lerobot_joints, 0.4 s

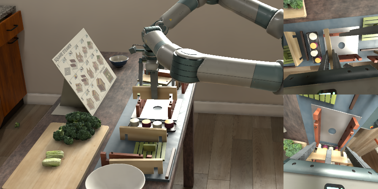R joints 115 23 -125 88 -31 45 119, 652 5 115, -5 58 -81, -100 -8 0, 126. L joints 103 20 -96 86 102 -89 -112, 650 64 113, 0 0 -100, 6 -100 0, 13. Torso joints 620. Base. Camera 303 1793 976, 20 -88 -44, -98 -20 -5
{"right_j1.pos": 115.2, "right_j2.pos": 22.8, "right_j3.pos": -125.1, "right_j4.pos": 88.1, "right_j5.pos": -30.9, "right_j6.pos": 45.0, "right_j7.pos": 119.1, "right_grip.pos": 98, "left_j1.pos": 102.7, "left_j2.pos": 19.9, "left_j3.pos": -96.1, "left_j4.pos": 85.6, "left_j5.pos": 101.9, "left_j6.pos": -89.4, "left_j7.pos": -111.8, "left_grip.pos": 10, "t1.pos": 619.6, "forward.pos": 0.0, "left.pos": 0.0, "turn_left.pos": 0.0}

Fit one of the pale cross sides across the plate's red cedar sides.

{"right_j1.pos": 113.2, "right_j2.pos": 22.2, "right_j3.pos": -126.9, "right_j4.pos": 91.1, "right_j5.pos": -31.7, "right_j6.pos": 36.0, "right_j7.pos": 122.6, "right_grip.pos": 98, "left_j1.pos": 101.4, "left_j2.pos": 20.6, "left_j3.pos": -96.1, "left_j4.pos": 85.9, "left_j5.pos": 100.5, "left_j6.pos": -88.6, "left_j7.pos": -115.4, "left_grip.pos": 0, "t1.pos": 619.6, "forward.pos": 0.0, "left.pos": -0.1, "turn_left.pos": 0.0}
